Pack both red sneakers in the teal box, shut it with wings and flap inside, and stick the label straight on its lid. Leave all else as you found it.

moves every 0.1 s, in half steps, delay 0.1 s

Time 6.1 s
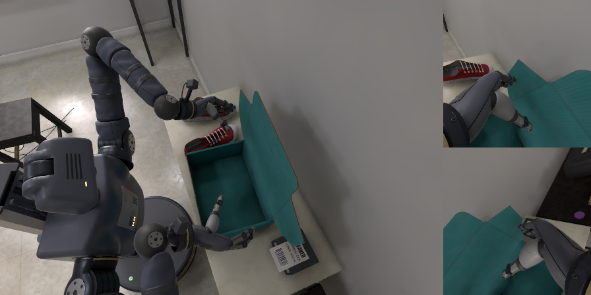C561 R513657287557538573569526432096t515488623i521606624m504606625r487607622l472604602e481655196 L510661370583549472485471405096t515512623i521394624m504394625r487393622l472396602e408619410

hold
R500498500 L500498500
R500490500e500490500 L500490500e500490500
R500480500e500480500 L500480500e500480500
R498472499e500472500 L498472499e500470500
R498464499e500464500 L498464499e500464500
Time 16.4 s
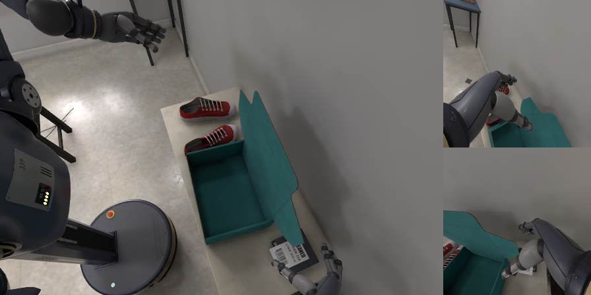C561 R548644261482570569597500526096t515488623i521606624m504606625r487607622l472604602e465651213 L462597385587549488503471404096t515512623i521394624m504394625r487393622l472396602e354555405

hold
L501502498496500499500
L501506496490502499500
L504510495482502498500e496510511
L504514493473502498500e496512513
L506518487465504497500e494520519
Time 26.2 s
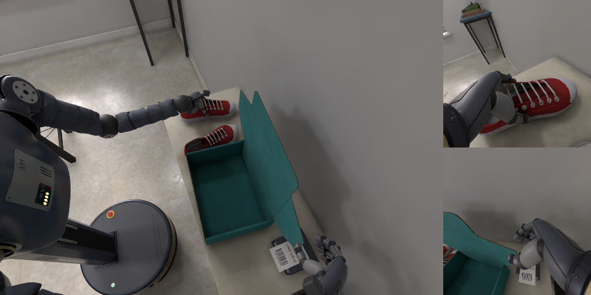C561 R556651268482570569597500526036t515521624i521572625m504573625r488573622l473575609e469649221 L483726433543590509521499402071t516497625i521411625m504410626r487411622l472397603e390691381

Lr501507500l500503502
Lt499467495r501507500
Li500518499
Lt498468495m501509499r500507499l500501501
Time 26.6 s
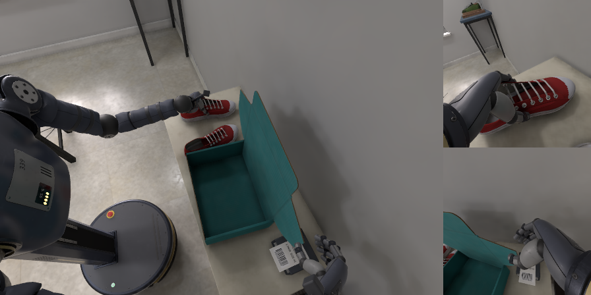C561 R556651269482570569597500526036t515521624i521572625m504573625r488573622l473575609e469649221 L483726434543590509521500402065t518493625i520413626m504413625r488414622l472401605e390691381

hold
hold
L500494500r501507500l500498499
L501488498
L501472490501506498500
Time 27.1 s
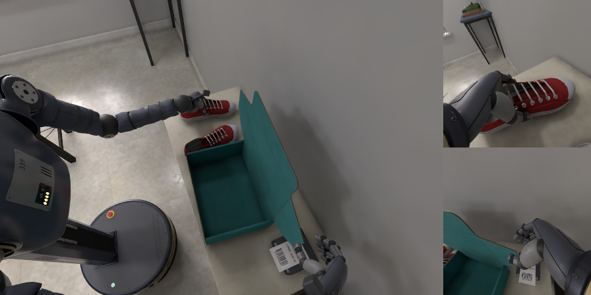C561 R556651269482570569597500526036t515521624i521572625m504573625r488573622l473575609e469649221 L483726434543590509521499402064t516493625i520414626m504413625r487414621l472401605e390691381

L501458479501512498500t499468495l500498499
R498498499503500499500 L497448465500518500500
L499442451500526500500e477502511
R498500499500500500500 L501440446500530500500e479500514
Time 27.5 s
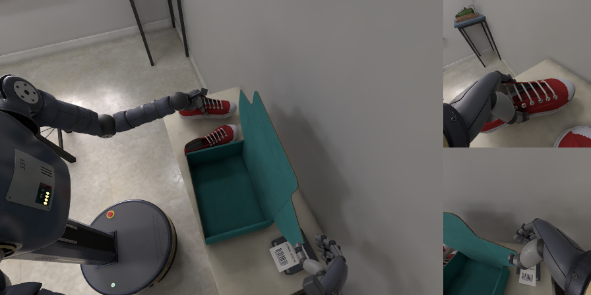C561 R556651269482569570597499526036t515521624i521572625m504573625r488573622l473575609e469649221 L483717428544590504510500401064t516493625i520414626m504413625r488414622l472399604e388691381

L500444449500528500500e484498511
L501458460500520500500
L500472475500514500500
L500486487
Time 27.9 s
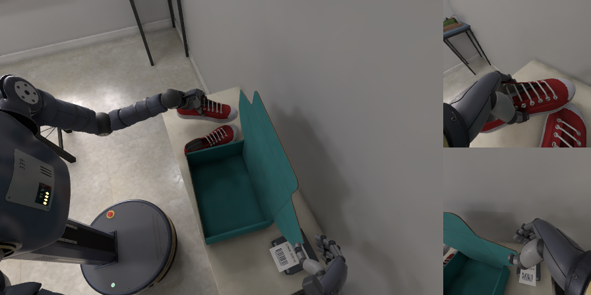C561 R556651269482569570597499526036t515521624i521572625m504573625r488573622l473575609e469649221 L483707418544590497493500400064t516493625i520414626m504413625r488414622l472399604e385691384

hold
hold
L500498500499500497500
hold
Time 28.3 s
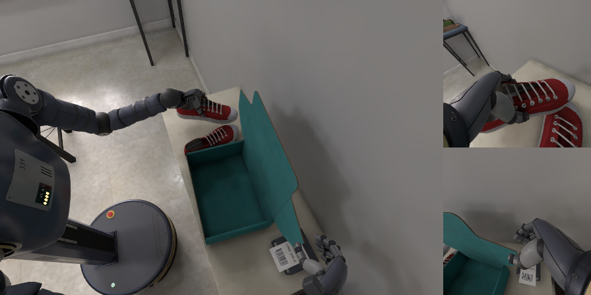C561 R556651269482569570597499526036t515521624i521572625m504573625r488573622l473575609e469649221 L484706417543590496491500400064t516493625i520414626m504413625r488414622l472399604e385691384

hold
L498490493500504500500
L499482483500510500500
L499472466500516500500
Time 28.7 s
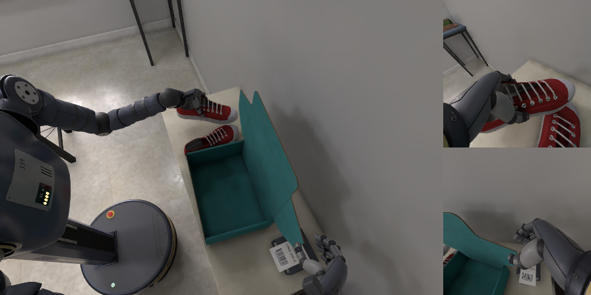C561 R556651269482569570597499526036t515521624i521572625m504573625r488573622l473575609e469649221 L484705416544590494488499401064t516493625i520414626m504413625r488414622l472399604e384691384

L499464451500524500500i501516499m500508500r500507500l499499500
L500456437500530500500
L503454427500534500500
L505456422499536497500e503496509
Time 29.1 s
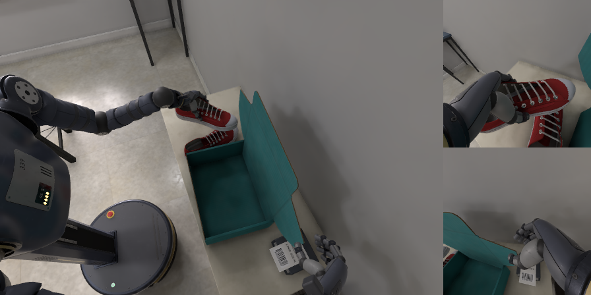C561 R556651269482569570597499526036t515521624i521572625m504573625r488573622l473575609e469649221 L484697404542590486470500405064t516493625i521414626m504413626r487414622l471399604e383691385

L507462420499536497500
L508470418500536500500
L512478413500538500500
L513484410498538499500
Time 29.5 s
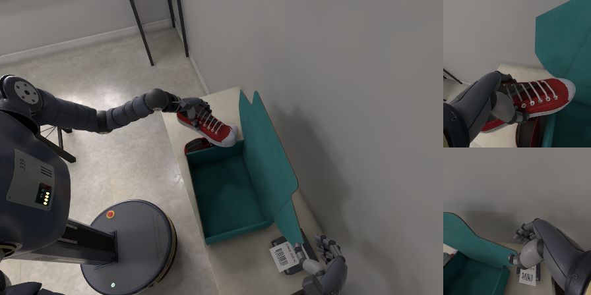C561 R556651269482569570597499526036t515521624i521572625m504573625r488573622l473575609e469649221 L485690386537590476445500416064t516493625i521414626m504413626r487414622l471399604e385690385

L513488410498536499500
L515492410498536499500
L516494408498536499500e524496491
L516496406498536499500
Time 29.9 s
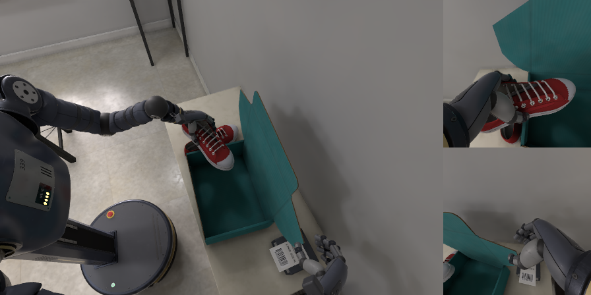C561 R556651269482569570597499526036t515521624i521572625m504573625r488573622l473575609e469649221 L488689366529590466424499434064t516493625i521414626m504413626r487414622l471399604e389690383

L516496408501536498500
L516498408500536500500
L516498406498534499500
L515502410498534499500
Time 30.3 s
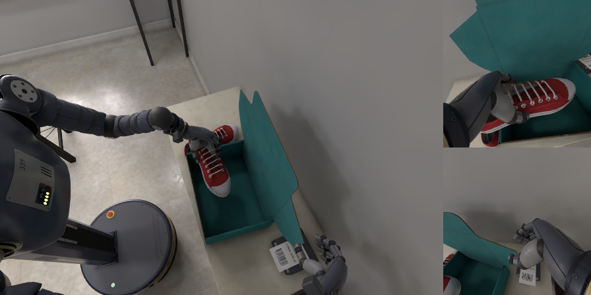C561 R556651269482569570597499526036t515521624i521572625m504573625r488573622l473575609e469649221 L492688345519590460410499457064t516493625i521414626m504413626r487414622l471399604e396689379

L512510418498532499500e528490492
L510526438498524499500e516490508
L507546458500516500500e501496509
L505564478e482506503
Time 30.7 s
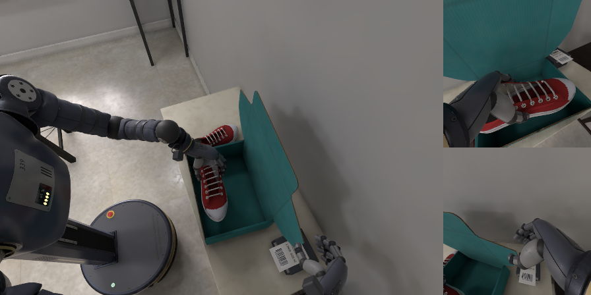C561 R556651269482569570597499526036t515521624i521572625m504573625r488573622l473575609e469649221 L494693329510589456403499477064t516493625i521414626m504413626r487414622l471399604e402688377

L500578494498502499500
L497584501
L497584501
L499576502
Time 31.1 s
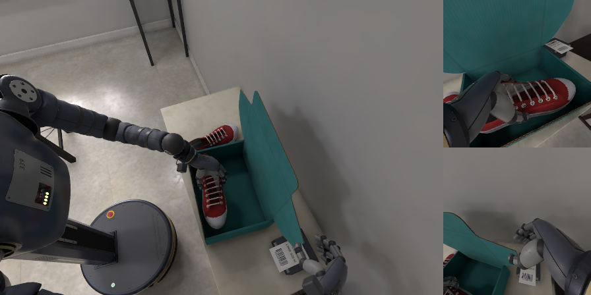C561 R556651269482569570597499526036t515521624i521572625m504573625r488573622l473575609e469649221 L494710327509589455402499479064t516493625i521414626m504413626r487414622l471399604e397690377

L500566500
L500548500t499469495i499516499m501508499r501507500l501499499
L498534499
L499520502
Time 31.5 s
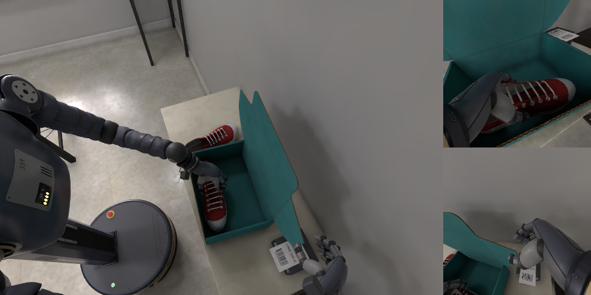C561 R556651269482569570597499526036t515521624i521572625m504573625r488573622l473575609e469649221 L494723327509589455402499479064t516493625i521414626m504413626r488414622l472399604e393692375

L500510500t499476498i500512500m500506500r500505500l500499500
L500502500t499492500i500504500m500502500r500501500
Lt500501500i500499500m500499500r500499500
Lt500501500i500498500m500498500r500498500l500498499
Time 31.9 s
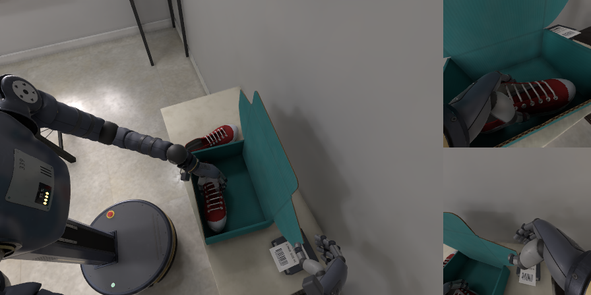C561 R556651269482569570597499526036t515521624i521572625m504573625r488573622l473575609e469649221 L494725327509589455402500479067t516495625i520414626m504413626r487414622l472399604e392692374

Lt500502500i500497500m500497500r500497500l500497499
Lt500502500i500496500m500496500r500496500l500497498
Lt500506500i500492500m500492500r500491500l500498499
Lt500506500i500494500m500494500
Lt499503500
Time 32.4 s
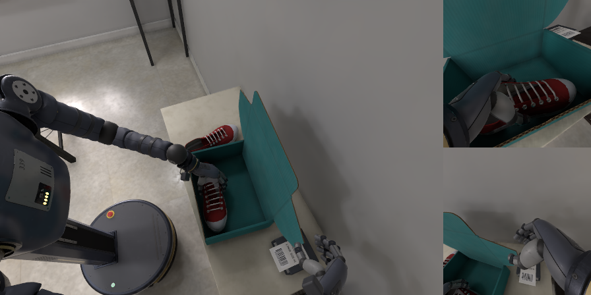C561 R556651269482569570597499526036t515521624i521572625m504573625r488573622l473575609e469649221 L494725327509589455402499479078t516500625i521407626m504407626r487407622l473397603e392692374

hold
Lt500499500l500501501
Ll500503502
Ll500504502
Ll500504502
hold
Ll500502501
L500494500l500502501
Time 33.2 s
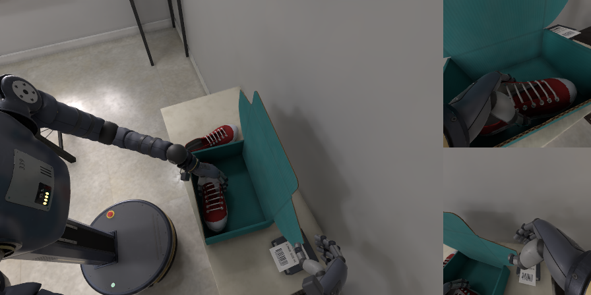C561 R556651269482569570597499526036t515521624i521572625m504573625r488573622l473575609e469649221 L494725327509589455402499479084t515503625i521404626m504404626r487403622l472400605e392692374

L500482500
L500462500
L499444502l500501501
L498434506500496500500
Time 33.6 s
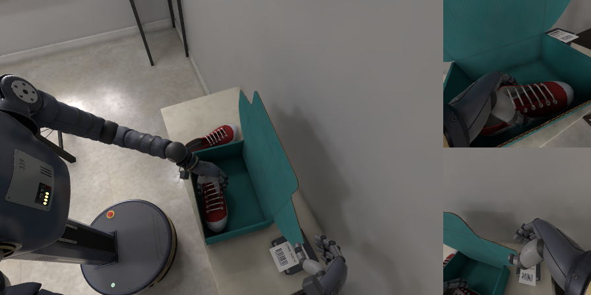C561 R556651269482569570597499526036t515521624i521572625m504573625r488573622l473575609e469649221 L494720327509589455402499479084t515503625i521404626m504404626r487403622l472402606e393692375

L496432511502490501500
L496444520500480500500
L496458526500472500500
L493472529500468500500e496504494
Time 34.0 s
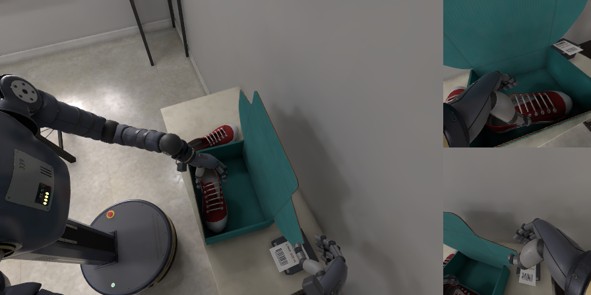C561 R556651269482569570597499526036t515521624i521572625m504573625r488573622l473575609e469649221 L494707330514589457405500468084t515503625i521404626m504404626r487403622l472403606e394691375

L492478531500466500500e496500505
L491482535500466500500e498498512
L489482534500464500500e499500502
L489484532501464503500
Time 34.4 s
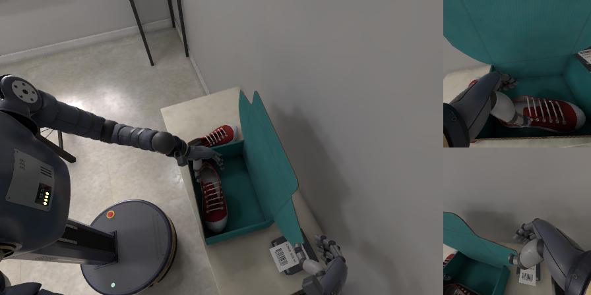C561 R556651269482569570597499526036t515521624i521572625m504573625r488573622l473575609e469649221 L493702337525589462416500445084t515503625i521404626m504404626r487403622l472403606e393692375

L487484532501464503500
L487486532500466500500e501500496
L487488534500466500500t500502500i500498500m500498500r500498500l500498499e505494510
L488490536502464501500e507496504
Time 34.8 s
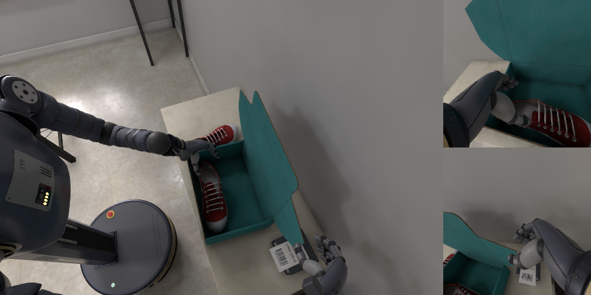C561 R556651268482569570597499526036t515521624i521572625m504573625r488573622l473575609e469649221 L490698345534589470434499425084t515503625i521404626m504404626r487403622l472403606e393693373

L488490536500464500500e507500492
L487492534499464502500e507498498
L487496534499464502500t500502500i500497500m500497500r500498500l500498499e512492508
L486498535502464501500e509496505
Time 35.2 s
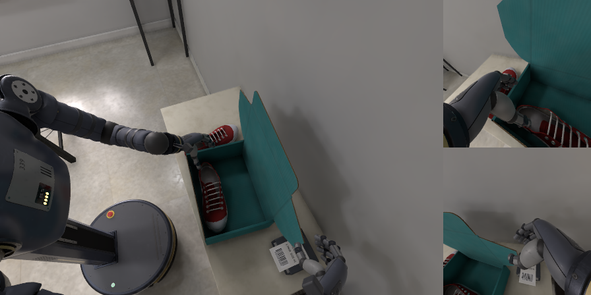C561 R556651269482569570597499526036t515521624i521572625m504573625r488573622l473575609e469649221 L488696353540589480457499410088t515505625i521402626m504402626r487401622l472401605e394692374

L486498537502464501500t500500499i500500499m500499500r500499500l500499500
L486498535500464500500t500499500i500502500
L486498535500466500500i500499500m500500499r500499500
L486500535499466502500t500502500l500499499
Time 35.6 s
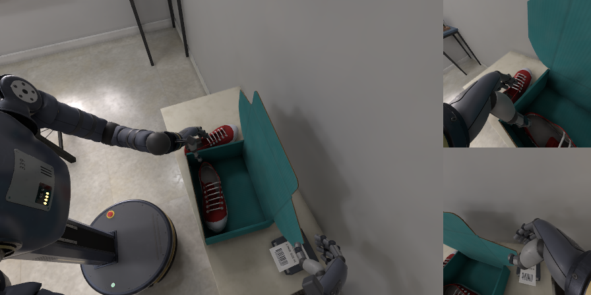C561 R556651269482569570597499526036t515521624i521572625m504573625r488573622l473575609e469649221 L485696361544589492483499401090t515506624i521401626m504400626r487399622l473401605e396692373

L488502536499464502500t500501500i501500500r500500499
L488502536502464501500i500501500
L488502536502464501500
L488500536500464500500r500499500e509502473
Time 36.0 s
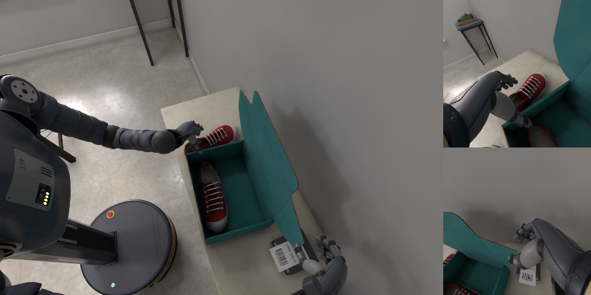C561 R556651269482569570597499526036t515521624i521572625m504573625r488573622l473575609e469649221 L482696370544590504510499400092t515507625i521400626m504400625r487399621l473403606e397692369

L488502536500464500500e506506451
L487502532502468501500e506506445
L489502528502474501500e507504454
L493502521500480500500e506500470
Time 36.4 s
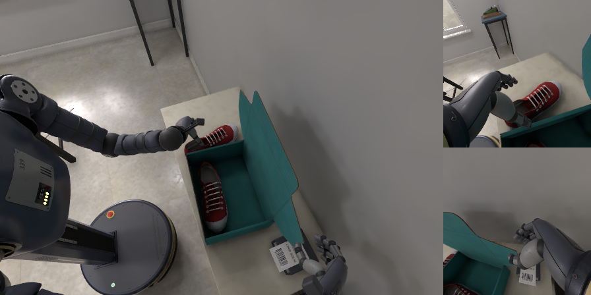C561 R556651269482569570597499526036t515521624i521572625m504573625r488573622l473575609e469649221 L479697377542590515534499406092t515507625i521400626m504400625r487398621l473403606e399693361

L496502513500488500500e506498483
hold
L499500502500498500500
hold
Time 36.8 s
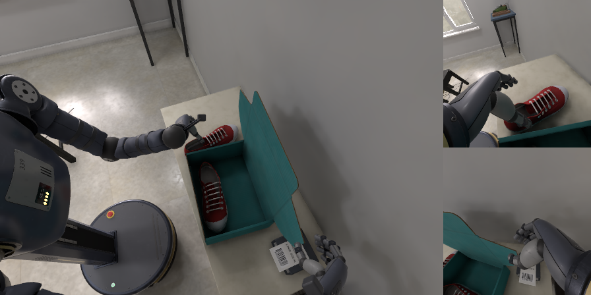C561 R556651269482569570597499526036t515521624i521572625m504573625r488573622l473575609e469649221 L478697380540590518541499409092t515507625i521400626m504400625r487398621l473403606e400693356

hold
hold
L504512501t500502499i500498499m500498500r500498500l499495498
L511526506t500502500i500498500r500499500
L520548511500502500500
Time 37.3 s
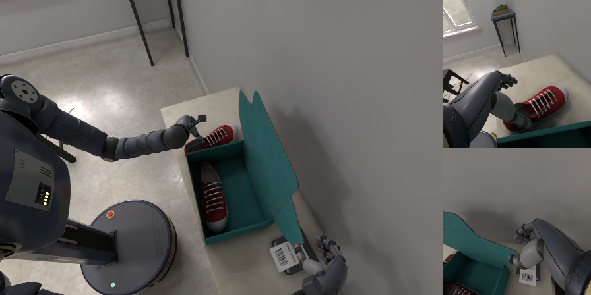C561 R556651269482569570597499526036t515521624i521572625m504573625r488573622l473575609e469649221 L479699380540590518542499409094t515508624i521399625m504399625r487397621l473401605e400693356

L527564513t500501500r500499500
L531572514
L531570514
L527562513
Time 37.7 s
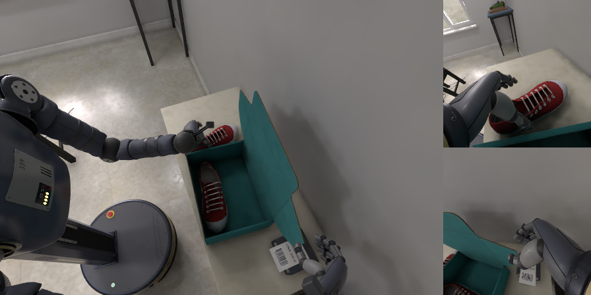C561 R556651269482569570597499526036t515521624i521572625m504573625r488573622l473575609e469649221 L485713383540590517541499409096t515509624i521398625m504398625r487396621l472399604e399693356

L524554510
L520544509e510496509
L515532507e510494520
L509520505e508494521
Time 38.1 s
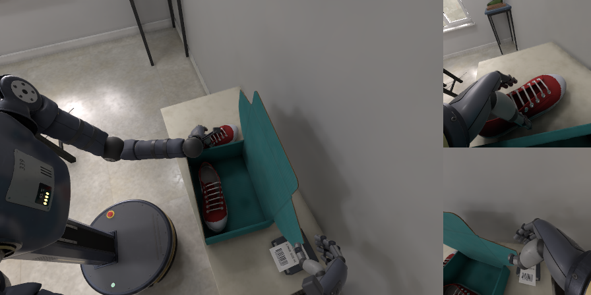C561 R556651269482569570597499526036t515521624i521572625m504573625r488573622l473575609e469649221 L490724385540590518541499409096t515509624i521398625m504398625r487396621l472399604e401692356

L505512504e503496516
L501506503e501498511
hold
hold
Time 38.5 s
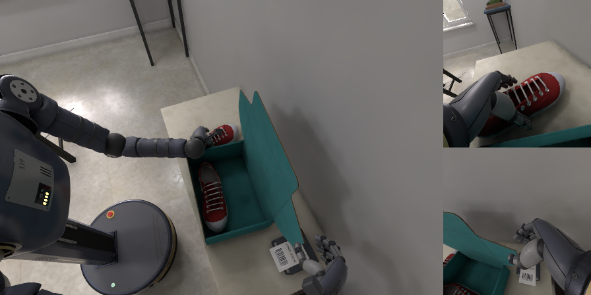C561 R556651269482569570597499526036t515521624i521572625m504573625r488573622l473575609e469649221 L491726386541590518541499409096t515510624i521398625m504398625r487396621l472399604e402691360

Lt500499500i500504500m500505500r500505500l500504502
Li500512500m500513500r500513500l500510505
Li500511499m500513500r500513500l500510504
L500500500i500510499m500512500r500512500l500508502
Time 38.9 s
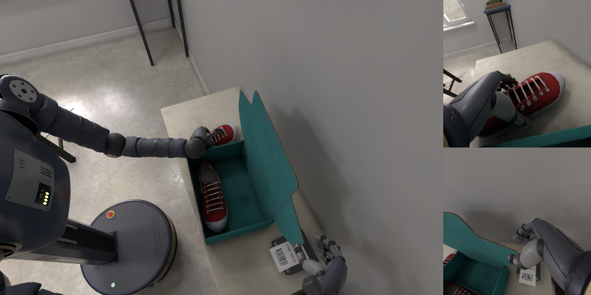C561 R556651269482569570597499526036t515521624i521572625m504573625r488573622l473575609e469649221 L491726386540590517541499409086t515508624i521407626m504407625r487406621l472407608e402691360

Lt500499500i501500500m500508500r500508500l500499500
Lt500484503i500505501m500501500r500503500l500502501
Lt500469503i500512501m500503500
Lt501461501i499518500m501507499l500502501
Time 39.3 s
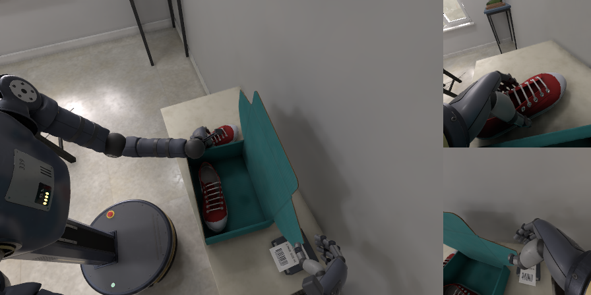C561 R556651269482569570597499526036t515521624i521572625m504573625r488573622l473575609e469649221 L491726386540590518541500409077t516503625i521410625m504411625r487414621l472410609e402691360

Lt500469500i499519500m501511499l500502500
Lt499471498i500521499m501512498r500502500l500502501
Ll500503501
hold
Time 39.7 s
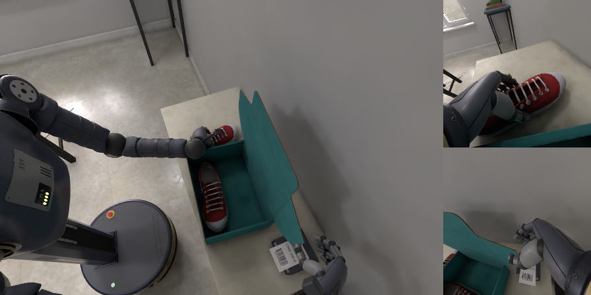C561 R556651269482569570597499526036t515521624i521572625m504573625r488573622l473575609e469649221 L491726386540590518541500409067t515495626i521412626m504413625r487414621l473412609e403691360

Lt501473498m500511499l500501500
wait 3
Lt502475498l500501500
hold
hold
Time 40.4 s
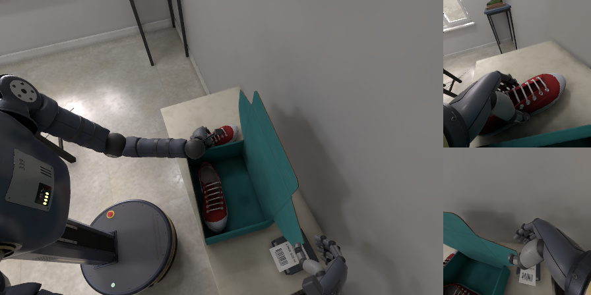C561 R556651269482569570597499526036t515521624i521572625m504573625r488573622l473575609e469649221 L491726386540590518541500409065t515494626i522413626m504414625r487416621l473414610e402691360

Lt502473497i499521498m500512498r500503500
hold
Lt503472497
L500494500500502500500t503471497r501505500
L498484499
L494464500498508499500
L485444499498516499500
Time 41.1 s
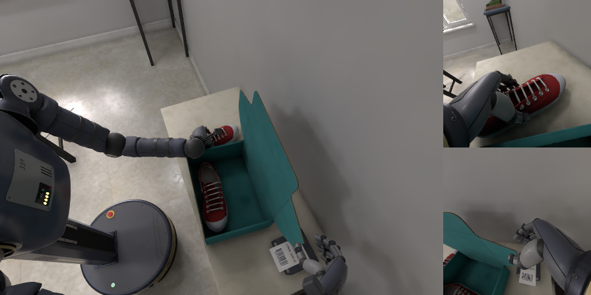C561 R556651269482569570597499526036t515521624i521572625m504573625r488573622l473575609e469649221 L491724386540590517540500408065t516495625i521414626m504416625r488418622l473414610e402691360

L477428499501524498500
L473424498501528498500
L477440499500524500500
L485462499500516500500
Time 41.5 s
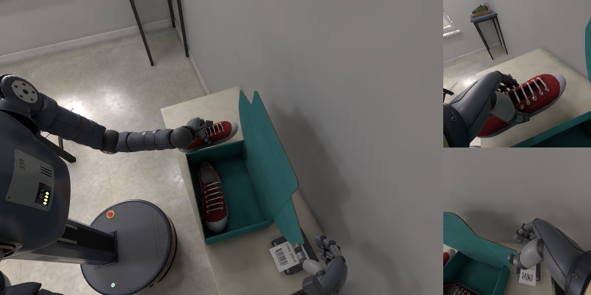C561 R556651269482569570597499526036t515521624i521572625m504573625r488573622l473575609e469649221 L486710385543590509523499403065t516495625i521415626m504416625r488418622l473414610e396693364

L494480500502508501500
hold
hold
L500498500
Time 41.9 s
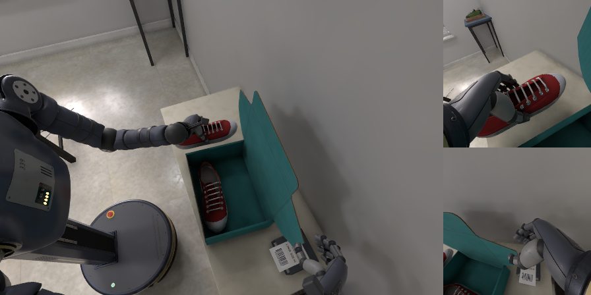C561 R556651269482569570597499526036t515521624i521572625m504573625r488573622l473575609e469649221 L485706385543590507517500401065t516495625i521415626m504416625r488418622l473414610e394693367

hold
L498492499499504497500e496500511
L494484498501510498500
L490472499500518500500
L487462496500524500500
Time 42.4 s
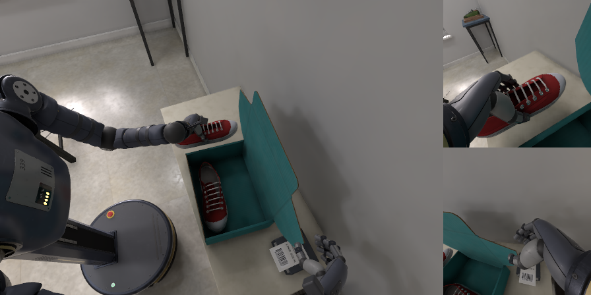C561 R556651269482569570597499526036t515521624i521572625m504573625r488573622l473575609e469649221 L485705385544590506514500401065t516495625i521415626m504416625r488418622l473414610e394693369

L487454494500530500500
L491452489500534500500
L499456485501536498500
L507464479501536498500
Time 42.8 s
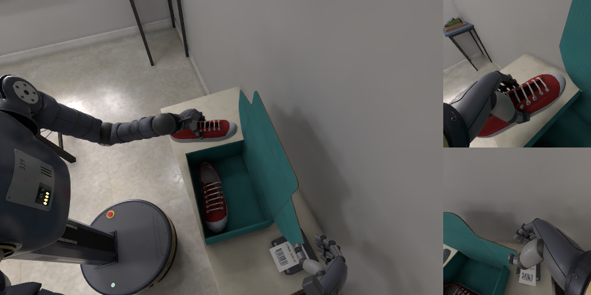C561 R556651269482569570597499526036t515521624i521572625m504573625r488573622l473575609e469649221 L483696383544590496492500400065t516495625i521415626m504416625r488418622l473414610e391693374

L514470471500536500500e505490525
L520476466500536500500e510488522
L528484461501536498500e513490513
L531488456501536498500e518492508
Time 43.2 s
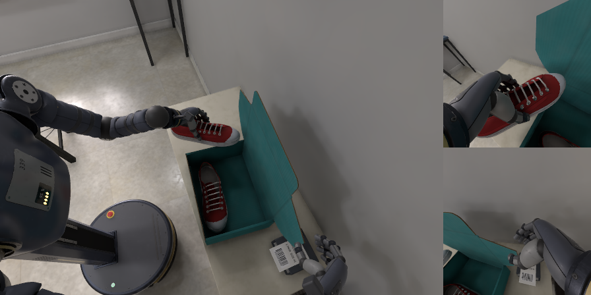C561 R556651269482569570597499526036t515521624i521572625m504573625r488573622l473575609e469649221 L486690377541590485466500406065t516495625i521415626m504416625r488418622l473414610e391691379

L535490452500536500500t501471497r500502500e522490505
L539494452498536499500e524490504
L542494449499536497500
L543496447501536498500
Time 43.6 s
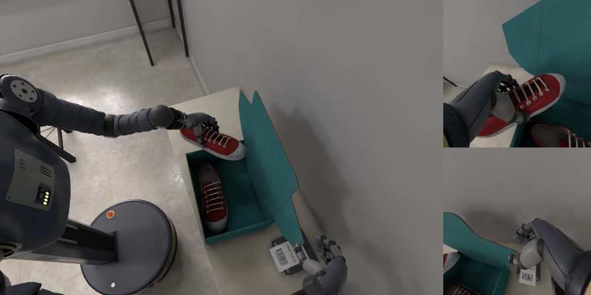C561 R556651269482569570597499526036t515521624i521572625m504573625r488573622l473575609e469649221 L493688366536590474441500419065t516495625i521415626m504416625r488418622l473414610e396689380

R500498500 L543496447500536500500
L543498445500536500500
L544496443499536497500
L544496443499536497500
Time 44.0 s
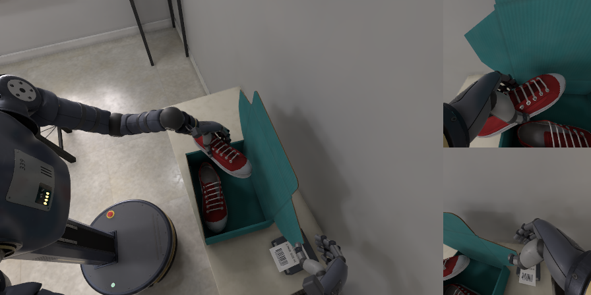C561 R556651269482569570597499526036t515521624i521572625m504573625r488573622l473575609e469649221 L503688354528590465422500438065t516495625i521415626m504416625r487418622l473414610e403686379

L546496444500536500500e544472502
L546498444500534500500e547462516
L543502447499532497500e543464510
L539510452499530497500e536466506
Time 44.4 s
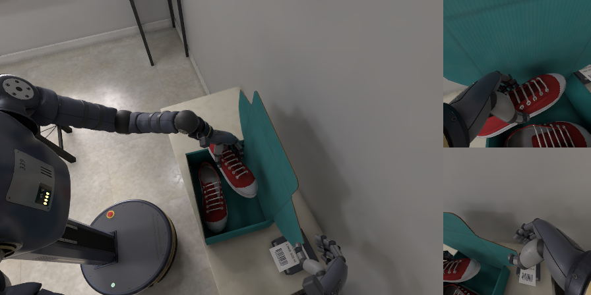C561 R556651269482569570597499526036t515521624i521572625m504573625r488573622l473575609e469649221 L512688341518590459408500461065t516495625i521415626m504416625r487418622l473414610e413680379

L530526461500524500500e528472505
L519542475500518500500e513488500
L509564486e496510492
L504578495
